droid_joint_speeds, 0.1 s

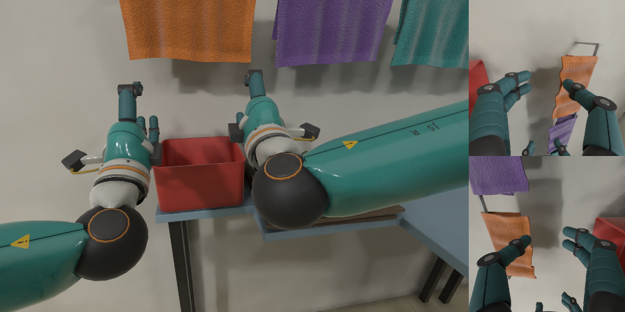R joints 68 39 -86 102 -39 -87 -70, 599 -98 1015, 98 -2 22, 22 0 -98, 50, tips 0 -34 145, 12 33 146, -12 33 146. L joints 49 30 -65 90 -69 -72 -71, 600 88 1008, 91 1 41, -41 1 91, 50, tips 0 34 145, 12 -33 146, -12 -33 146. Torso joints 485. Base. Head -8 23. Camera 200 -14 1077, 91 -14 -39, -15 -99 0

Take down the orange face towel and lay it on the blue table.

[0.00, -0.19, -0.07, -0.61, -0.56, 0.01, 0.38, 0.61, 0.000, 0.000, 0.000, 0.000, 0.000, 0.000, 0.000, 0.000, 0.000, 0.16, -0.08, -0.02, -0.41, -0.29, 0.01, 0.33, 0.60, 0.000, 0.000, 0.000, 0.000, 0.000, 0.000, 0.000, 0.000, 0.000, 0.000, 0.000, 0.000, 0.00, 0.00, 0.00]
